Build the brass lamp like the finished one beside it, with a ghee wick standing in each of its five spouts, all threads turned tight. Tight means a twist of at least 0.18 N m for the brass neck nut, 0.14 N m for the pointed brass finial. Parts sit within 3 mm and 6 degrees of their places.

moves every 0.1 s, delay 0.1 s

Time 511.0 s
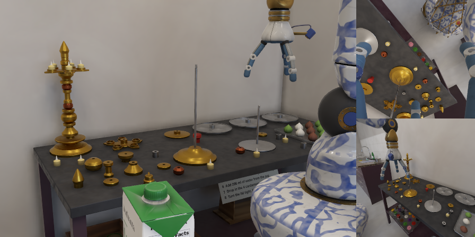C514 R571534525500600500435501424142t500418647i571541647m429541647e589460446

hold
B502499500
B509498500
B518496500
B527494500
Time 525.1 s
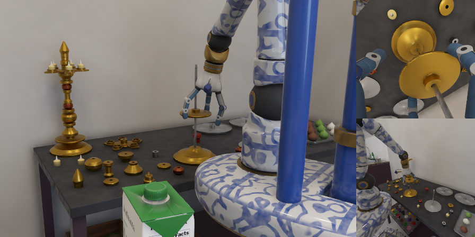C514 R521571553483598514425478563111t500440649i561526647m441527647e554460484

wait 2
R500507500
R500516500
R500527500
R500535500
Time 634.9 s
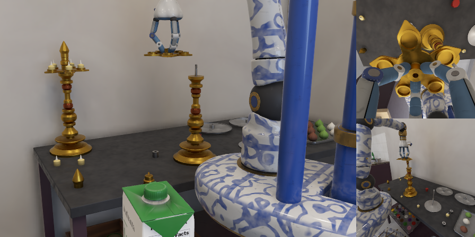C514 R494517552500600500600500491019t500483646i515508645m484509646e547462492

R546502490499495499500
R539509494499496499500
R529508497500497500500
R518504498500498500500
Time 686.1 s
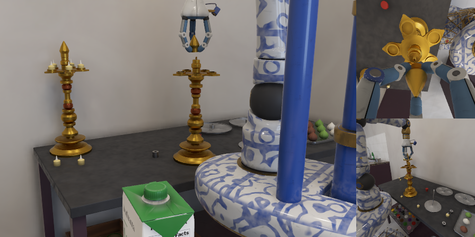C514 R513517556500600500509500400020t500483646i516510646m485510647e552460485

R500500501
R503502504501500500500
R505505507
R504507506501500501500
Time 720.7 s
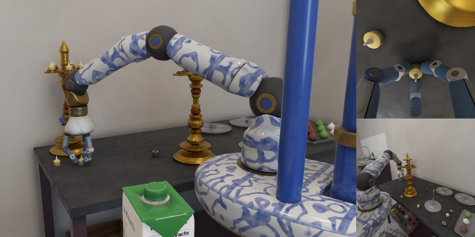C514 R420607544500600500594500535019t500483647i515509646m484509646e489512515

Rt500503498
Ri495497498m505497498
hold
R500498500t500503499
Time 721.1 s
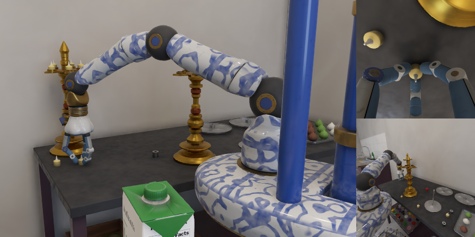C514 R420607544500600500594500535018t500483646i514508646m485509646e489512515

R500490500
R503480500
R512470501
R522462503
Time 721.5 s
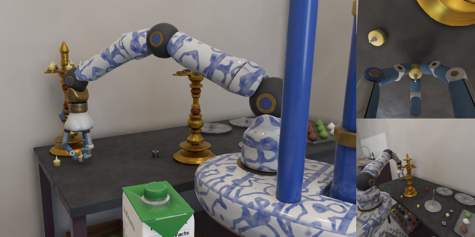C514 R421603544500600500594500535018t500483646i514508646m485509646e490509514

R531454504
R536450505
R539449505
R539449505
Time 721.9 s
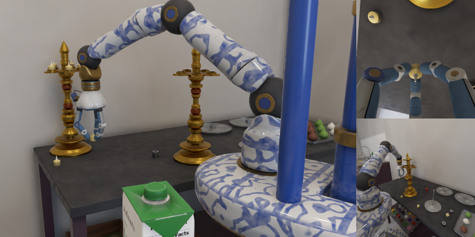C514 R433584546499600501594500534018t500483646i514508646m485509646e501492512

R539449505
R539449505e537470491
R540449505
R540448505
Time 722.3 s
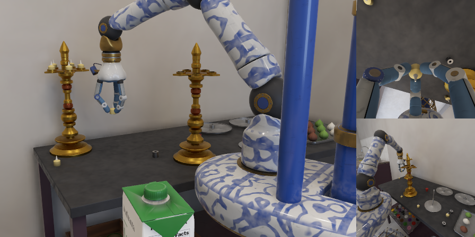C514 R450562548499600501594501534018t500483646i514508646m485509646e517476508

R539448505
R539449506
R539449506
R540451505
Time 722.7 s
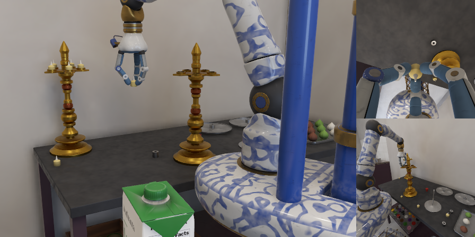C514 R467540550499600500594500534018t500483646i514508646m485509646e532467501

R544462506
R547476507
R549495507
R548509507
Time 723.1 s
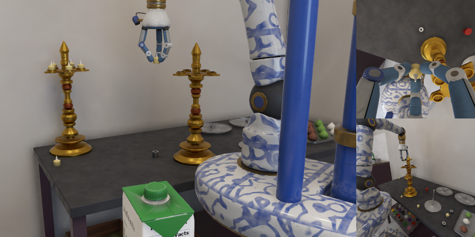C514 R485524552499600500594501534018t500483646i514508646m485509646e542462493

R537512505
R525509503
R512505502
hold
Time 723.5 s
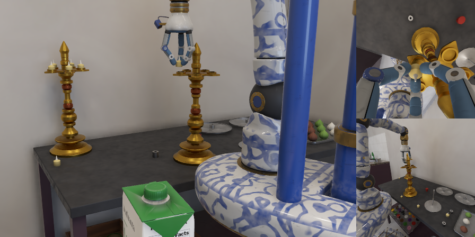C514 R502528554500600500594500534018t500483646i514508646m485509646e549461488

hold
hold
R499505500501500501500
R499509501
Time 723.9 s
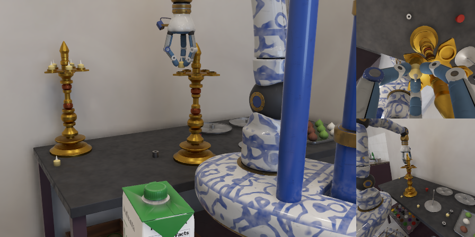C514 R503528554500600500594500534018t500483646i514508646m485509646e549461487

R499510501501500501500
R500509501t500502499i497499499m503499499
R500506500t500501500i499500500m501500500
Rt500499500i501500500m499500500
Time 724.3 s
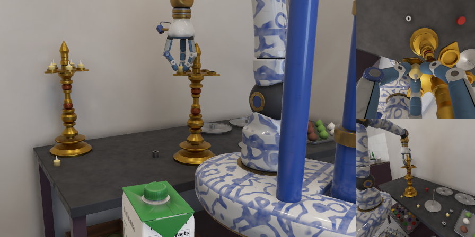C514 R502532554499600501594501534018t500483646i514508646m485509646e549461487

Rt500498500i501500500m499500500
Rt500498500i502501500m498501500
Rt500497500i502501500m498501500
Rt500495500i504503500m496502500
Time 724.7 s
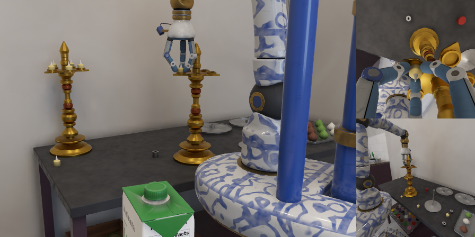C514 R502533554499600501594501534021t500481646i516509646m483509646e549461487

Rt500495500i504503500
Rm497502500
Ri502502500
hold
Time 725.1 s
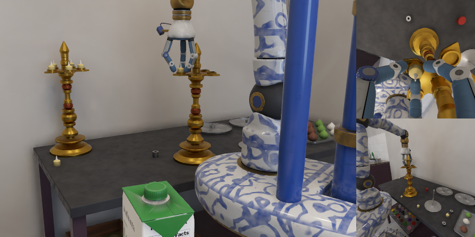C514 R502533554499600501594501534032t500476646i520512646m479512646e549461487

hold
R491496496
R480492492
R468491489500498500500
R460494487500496500500
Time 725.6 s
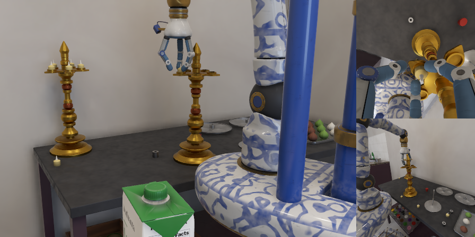C514 R498531553499600501594501534033t500476646i521513646m479512646e548461488

R454510489501491500500
R451526492501486500500
R448536494501483501500i501500501
R445540494502481502500m500500501
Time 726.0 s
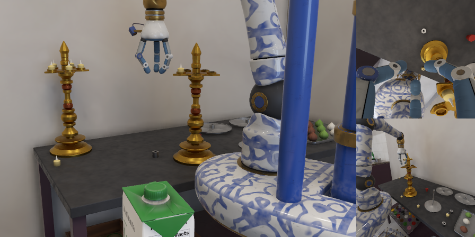C514 R479535548500600502589499546033t500476646i521513646m479512646e540463494

R445541494502481502500
R445541494502481502500
R445541495502481502500
R444541495502481502500e461531521
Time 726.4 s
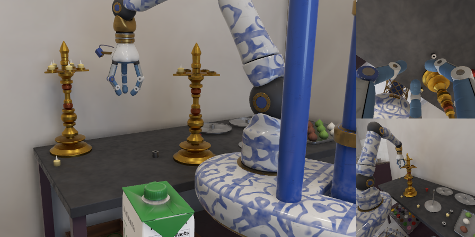C514 R455552546498600504573499569033t500476646i522513647m479512647e525471504

R444541494502480502500
R445541494502480502500
R445541494501481503500
R445540495501481503500
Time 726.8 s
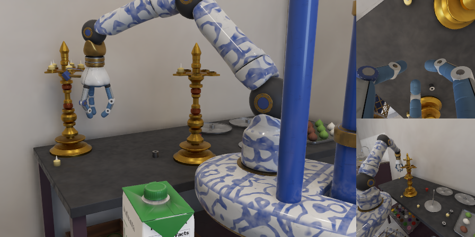C514 R431570544496600505550498587033t500476646i522513647m479512647e507486511

R447539496502481503500
R452536496502483503500
R463527497501487502500
R475518499501491502500
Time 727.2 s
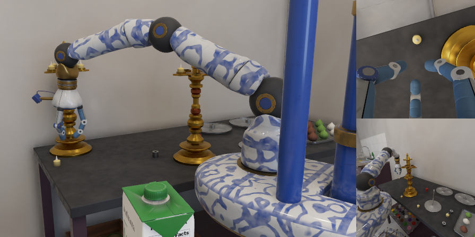C514 R408586542492600504525498597033t500476646i522513647m479512647e489509513

R487509500
hold
hold
hold
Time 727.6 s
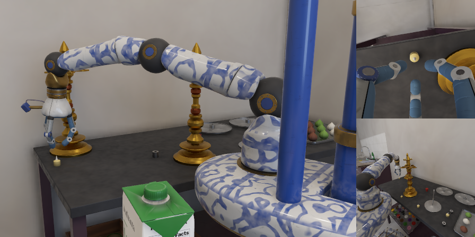C514 R402591541491599505517497598033t500476646i522513647m479512647e484520512

R500509501
R499519501
R498527501
R498530501
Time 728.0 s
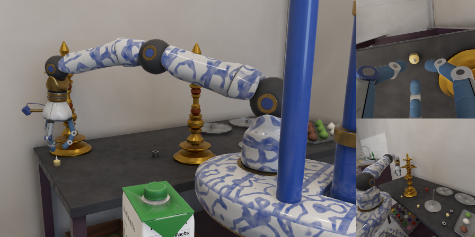C514 R402595542490599505518497598033t500476646i522513647m479512647e484522512

R499526501
R500518501t500502501i497498500m503498500
R500509500t500508501i492495500m505497500
R500504500t500510500i495497500m505497500
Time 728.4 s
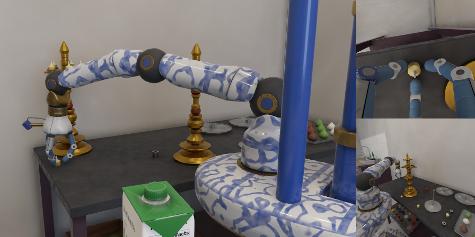C514 R401606542490599505517497598032t500476647i521512647m479512647e482527513

Rt500506499i494497499m505497499
R501500500i497499499
Rt500504498i494497497m505497497
Rt500505498i494496497m506497497
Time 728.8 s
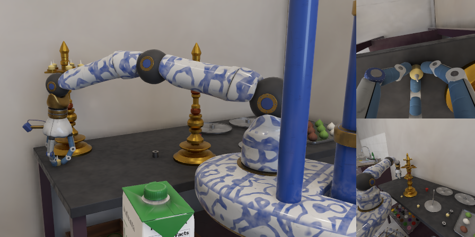C514 R401607542490599505517497598019t500484647i516509647m484509647e482528513

hold
hold
R500490500t500503499i496498499m504497499
R503479501
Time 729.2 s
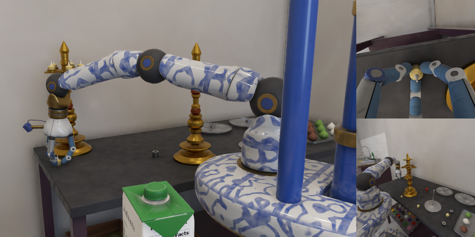C514 R401607542490599505517497598017t500485646i515508646m485509646e482528513

R514469505500501500500m504497498
R526463510i496498498
R536457514500502500500e531446513
R542454516499503499500
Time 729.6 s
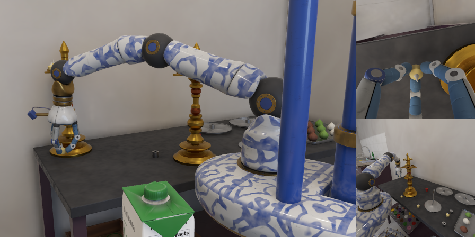C514 R409593545490599505519497598018t500484647i515508647m484509647e492508516

R545453517499504499500t500504498i495497497m505497497
R545453517500504499500
R545453518500504499500i495497498
R545453518499503499500m505497498
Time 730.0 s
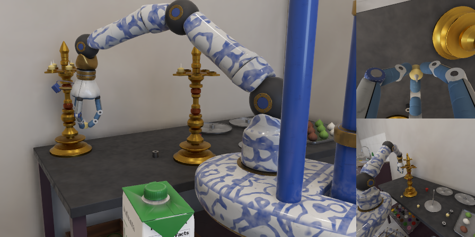C514 R425575551490599506524497597017t500485646i515508646m484509646e504492517

R544453518499503499500
R544453517500503499500
R544453517500504499500
R545452518499504499500
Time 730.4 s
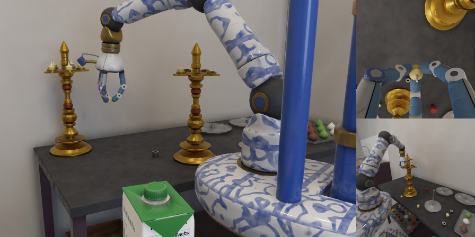C514 R445555558490599506528497596017t500485646i515508646m484509646e520478514

R545452518499503499500
R544453518500503499500
R546456517500503499500
R550461516500504499500
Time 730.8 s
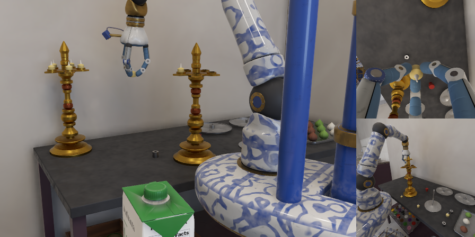C514 R464535566491599506533497594017t500485646i515508646m484509646e532470509

R557474511500504499500
R562489505499504499500
R561502500499504500500
R555510498500503500500
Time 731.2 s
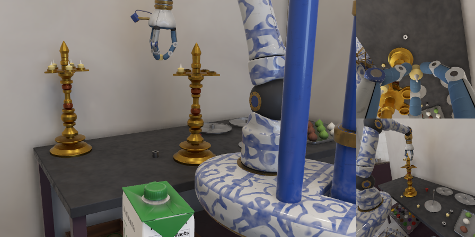C514 R488524570491599507539497592017t500485646i515508646m484509646e544465501

R541511497500502499500
R527508498
R513504499
R505501499t500503499i497498499m504497499
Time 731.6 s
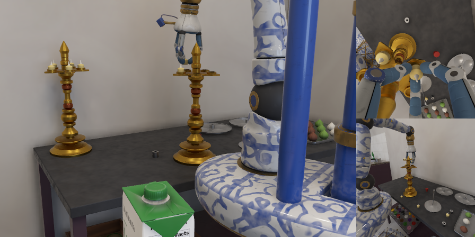C514 R507528568491599507542497591017t500485646i515508646m484509646e550461492

hold
Rm504497498
hold
R499505501
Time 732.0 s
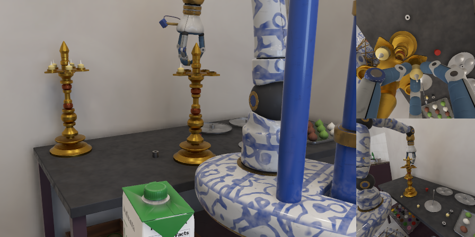C514 R508528568492599507542497591018t500484646i515508647m484509647e551461492

R499510501
R499511501
R500509500t500503499m503498499
R500506500t500501500i499499500m501499500
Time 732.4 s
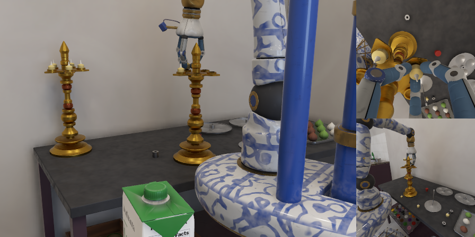C514 R508532568492599507542497591018t500484646i515508647m484509647e550462492

R500502500500501500500t500499500i501500500m499500500
Rt500499500i501501500m499501500
Rt500498500i502501500m498501500
R500501500t500497500i502502500m497502500
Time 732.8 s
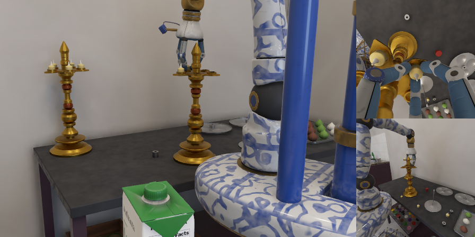C514 R508533568492599507542497591020t500483647i516508647m484509646e550462493

Rt500493499i505503499m494503500
Rt500492499m493504500
Rt500495500i503502500m496502500
Rm500501500
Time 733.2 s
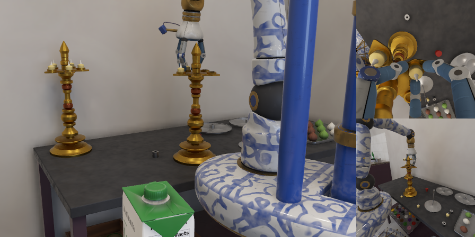C514 R508533568492599507542497591031t500476646i520511646m479512646e550462493

hold
Rt500501500
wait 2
R499492501
R497485504
R491486514
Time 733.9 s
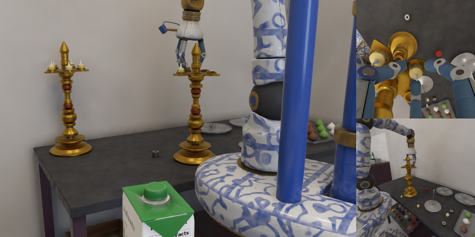C514 R508532569492599507542497591033t500475646i521512647m479513646e550462493

R488490525500501500500
R497495533499504500500
R512497536499509500500e498510530
R526499542500513499500e502511530
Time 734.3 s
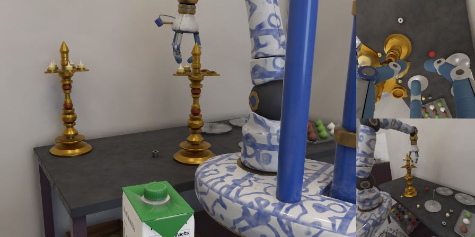C514 R505527578493600506545498589033t500475646i521512647m479513646e547464502

R537502546500516499500
R544509543499518499500
R549517536499519499500
R551526524500519499500
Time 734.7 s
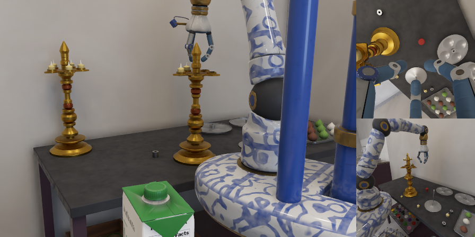C514 R520529596495600506564499577033t500475646i521512647m479513646e549470515

R551532513500519499500
R551536505499518499500
R551538503499517499500
R551539502499517499500
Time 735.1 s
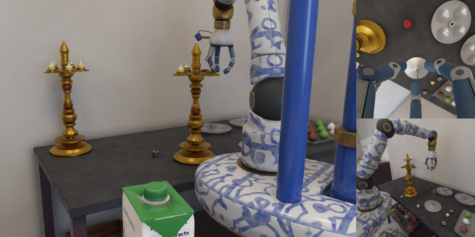C514 R542542603498600505583499556033t500475646i521512647m479513646e554471519

R550539501499518499500
R550538501499518499500
R550538501499517499500
R551539502499517500500
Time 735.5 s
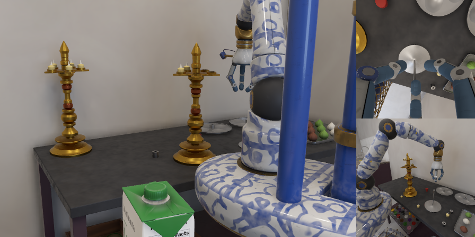C514 R564559603499600503595499533033t500475646i521512647m479513646e559474523

R551539502499517500500e520514517
R551539501499517499500e521516518
R550538501499517499500
R546536502500516500500
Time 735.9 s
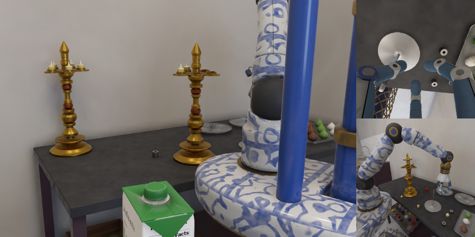C514 R587576603500600501600500507033t500475646i521512647m479513646e567480531

R542532502500514500500
R532524501500511500500
R521516500500507500500
R510507500500504499500
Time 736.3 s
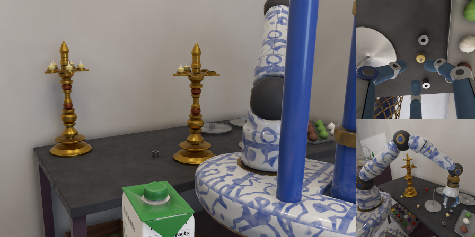C514 R604590604500600500599500486033t500475646i521512647m479513646e575489538

R503502500
R500500500
hold
R500500500
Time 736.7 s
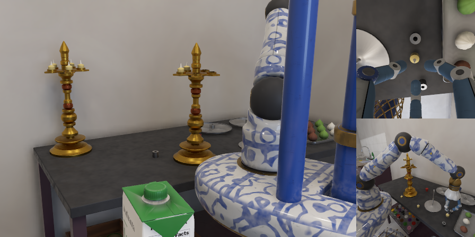C514 R607592604500600500598500483033t500475646i521512647m479513646e576490539

R499505499
R500511498
R500515498
R500517498
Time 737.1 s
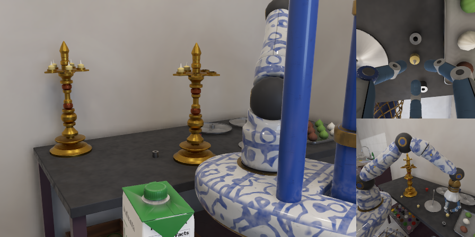C514 R607595603501600500599499483033t500475646i521512647m479513646e576491540

R500520499
R500521499
R500517499
R500513499t500502500i497499500m502499500
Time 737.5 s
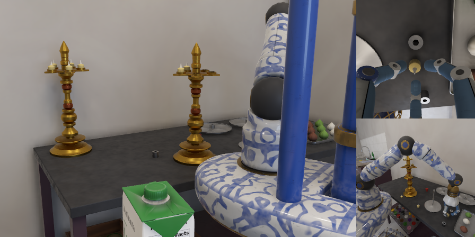C514 R607604603500600500599500483033t500475646i521512647m479513646e577495542

R500508500t500508500i492496500m506496500
R500504500t500504500i497499499m503498500
Rt500504498i494497497m505497498
R500500500t500502500i498499500m501499500
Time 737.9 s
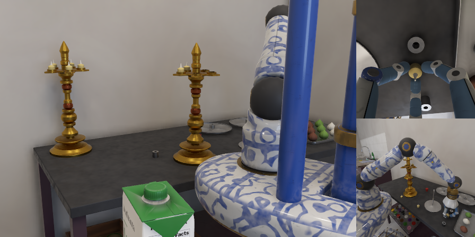C514 R607607603501600500599500483023t500481646i516510646m482510646e578496543

Rt500503501i498498501m503498501
Ri498499501
Rt500499500i497498500m504498500
Rt500503498i497498498m503498498
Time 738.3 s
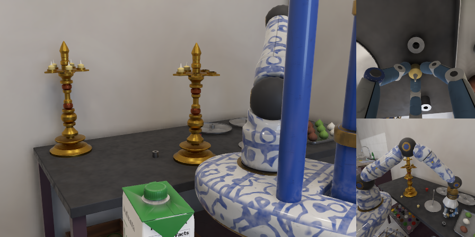C514 R607607603501600500599499483019t500483647i515508647m484509647e578496543

Rt500505498i495497497m505497497
Rt500505498
R500498500
R500490500
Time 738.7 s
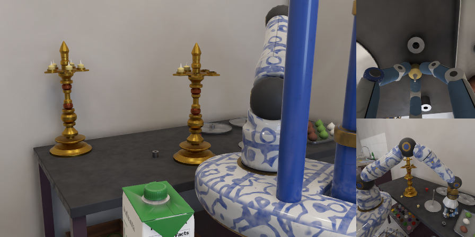C514 R607607603501600500599500483017t500483646i514508646m485509646e578496543

R500480500
R500469500
R500461500
R497457499
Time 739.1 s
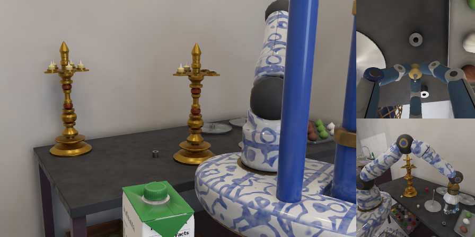C514 R607597603501600500599499483017t500483646i514508646m485509646e576493541

R492457497e495481483
R480458492
R469458486
R460457483
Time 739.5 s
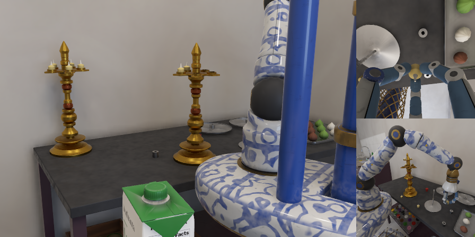C514 R601578600501600501599499483017t500483646i514508646m485509646e573483533

R457456481
R456456481
R456455481
R456455481
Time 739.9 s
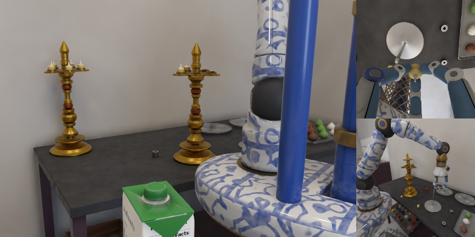C514 R583559593501600501598499483017t500483646i514508646m485509646e563472519

R456455481
R456455481
R456456481
R456456482
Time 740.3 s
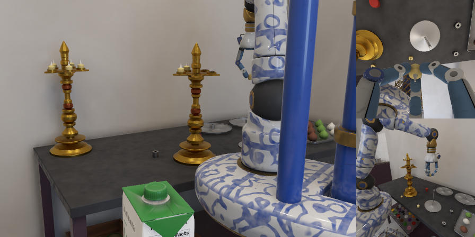C514 R564540585501600501598499483017t500483646i514508646m485509646e557465505

R455458481
R450468479
R446481477
R447497477499499500500
